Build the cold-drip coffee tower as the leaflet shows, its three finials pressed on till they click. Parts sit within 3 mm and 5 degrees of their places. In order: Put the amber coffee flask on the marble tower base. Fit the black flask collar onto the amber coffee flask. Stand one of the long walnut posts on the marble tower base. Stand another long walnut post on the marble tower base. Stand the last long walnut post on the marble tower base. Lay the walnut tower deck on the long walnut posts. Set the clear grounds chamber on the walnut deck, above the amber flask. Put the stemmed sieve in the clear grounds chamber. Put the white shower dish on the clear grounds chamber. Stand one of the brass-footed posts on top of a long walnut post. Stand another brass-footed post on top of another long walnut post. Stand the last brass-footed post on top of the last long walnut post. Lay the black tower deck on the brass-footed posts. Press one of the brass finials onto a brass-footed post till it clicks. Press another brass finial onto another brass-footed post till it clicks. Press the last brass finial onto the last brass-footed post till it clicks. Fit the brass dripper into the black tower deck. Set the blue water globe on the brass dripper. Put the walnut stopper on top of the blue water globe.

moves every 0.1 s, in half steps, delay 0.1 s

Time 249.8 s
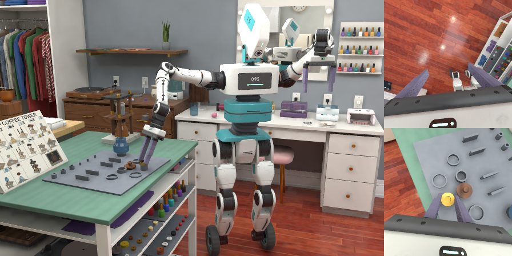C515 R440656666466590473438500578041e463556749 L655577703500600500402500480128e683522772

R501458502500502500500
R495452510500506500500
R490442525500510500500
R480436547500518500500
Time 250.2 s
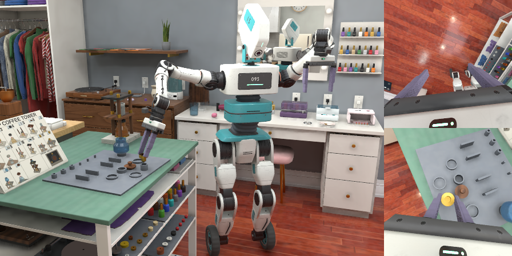C515 R439646667465590473439500580041e461554754 L655577703500600500402500480128e683522772

R474432564500526500500e478488558
R471432574502532499500
R468434579503534501500
R467436581503534501500e497462554
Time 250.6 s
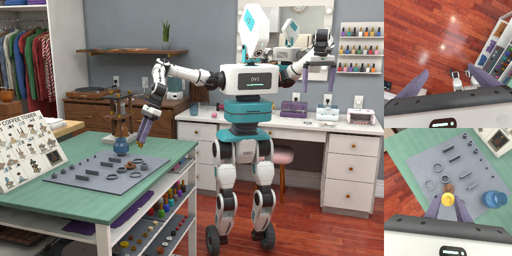C515 R434632680462590480454501589041e456552766 L655577703500600500402500480128e683522772

R466436584501534502500
R465438588503536501500
R465440588502536499500
R466440586502536499500
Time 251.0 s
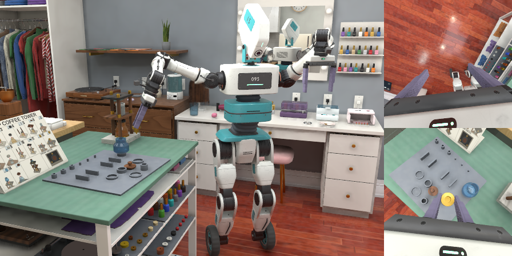C515 R427618698458590490479501598041e456543779 L655577703500600500402500480128e683522772

R467440588503536501500
R467442588501536502500e521458543
R467444588500536500500e523462541
R467446588502536499500
